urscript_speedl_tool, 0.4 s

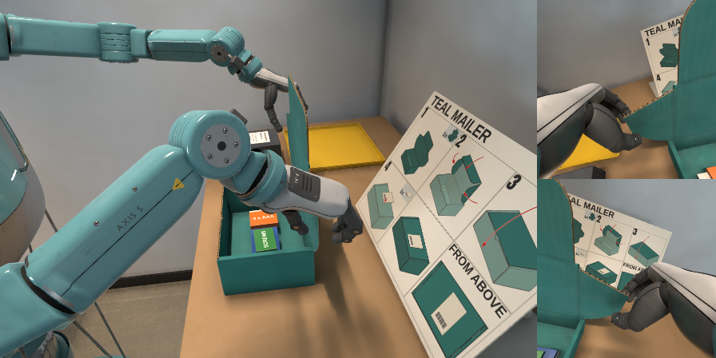R 44 326 395, 7 93 37, 98 0 -18, 32, tips 15 23 124, 21 70 125, 4 70 126. L 18 327 780, 12 93 -35, -95 0 -31, 32, tips 15 -23 124, 21 -70 125, 4 -70 125. Base. Camera 512, -5 52 86, 100 9 0

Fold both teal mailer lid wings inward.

speedl(in_tool([0.015, -0.004, 0.007, 0.00, 0.00, 0.00]), a=5) # right
rq_move(171) # right
set_thumb([0.000, 0.000, 0.000]) # right
set_index([0.000, 0.000, 0.000]) # right
set_middle([0.000, 0.000, 0.000]) # right
speedl(in_tool([0.014, 0.001, 0.005, 0.00, 0.00, 0.00]), a=5) # left
rq_move(170) # left
set_thumb([0.000, 0.000, 0.000]) # left
set_index([0.000, 0.000, 0.000]) # left
set_middle([0.000, 0.000, 0.000]) # left
set_base([0.000, 0.000, 0.000])
